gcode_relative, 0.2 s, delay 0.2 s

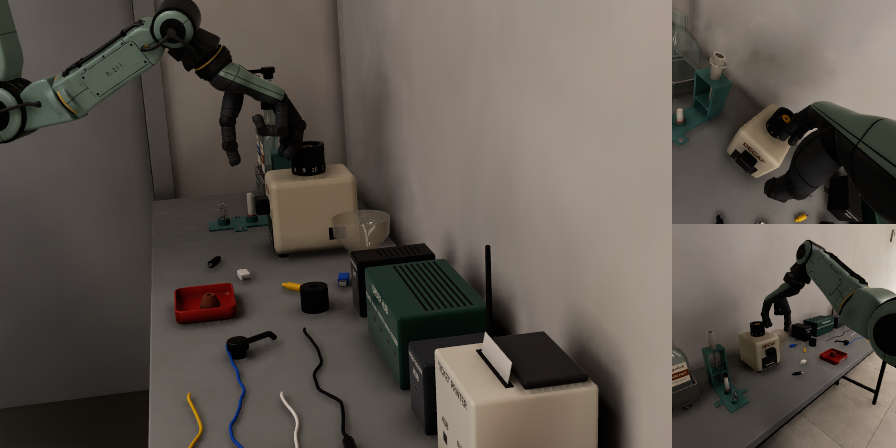R 473 -242 187, 1 0 -100, 98 -18 1, 70, tips 19 11 149, 30 99 150, 8 102 150, -13 49 80. Camera -233 -1767 528, 47 84 -27, 86 -50 -6

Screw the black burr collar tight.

G91 G1 X18.6 Y21.5 Z-0.6 A0.0 B0.0 C0.0 S72.0
